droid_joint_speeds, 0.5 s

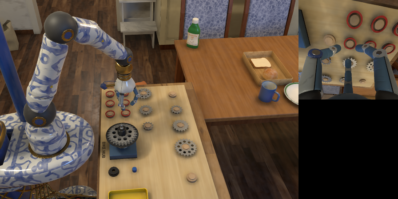R joints -5 17 29 123 -12 43 -27, 372 183 86, -1 -1 -100, 37 93 -1, 41, tips 0 -29 147, 25 14 146, -25 14 147. Torso joints 528. Base. Camera 353 -826 995, 9 75 -66, 99 -11 1

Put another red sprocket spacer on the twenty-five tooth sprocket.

[-0.06, 0.11, -0.04, 0.02, -0.09, -0.11, 0.09, 0.71, 0.000, 0.000, 0.000, 0.000, 0.000, 0.000, 0.000, 0.000, 0.000, 0.000, 0.000, 0.000, 0.000]
